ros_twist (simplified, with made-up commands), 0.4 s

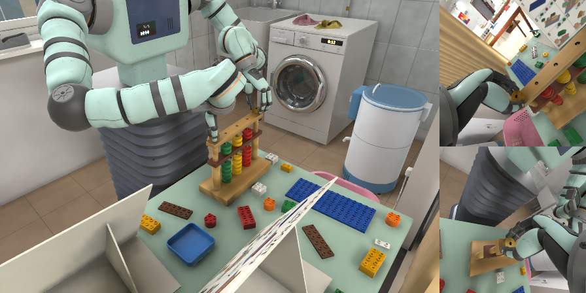R 397 -109 930, 0 0 -100, -75 66 0, 18, tips 14 23 104, 20 53 105, 5 55 105. L 398 84 930, -1 -1 -100, -100 1 1, 19, tips 12 -23 104, 20 -54 105, 6 -53 105. Base. Camera 832 -580 1320, -55 63 -55, 76 65 -3

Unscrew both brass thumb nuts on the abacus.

right_twist: {linear: {x: -0.002, y: -0.001, z: 0.000}, angular: {x: 0.02, y: 0.01, z: 1.03}}
right_gripper: {position: 0.003}
right_thumb: {thumb_x: 0.000, thumb_y: 0.000, thumb_z: 0.000}
right_index: {index_x: 0.000, index_y: 0.000, index_z: 0.000}
right_middle: {middle_x: 0.000, middle_y: 0.000, middle_z: 0.000}
left_twist: {linear: {x: -0.003, y: -0.002, z: 0.001}, angular: {x: -0.01, y: -0.02, z: 1.02}}
left_gripper: {position: 0.004}
left_thumb: {thumb_x: 0.000, thumb_y: 0.000, thumb_z: 0.000}
left_index: {index_x: 0.000, index_y: 0.000, index_z: 0.000}
left_middle: {middle_x: 0.000, middle_y: 0.000, middle_z: 0.000}
cmd_vel: {linear: {x: 0.000, y: 0.000}, angular: {z: 0.000}}
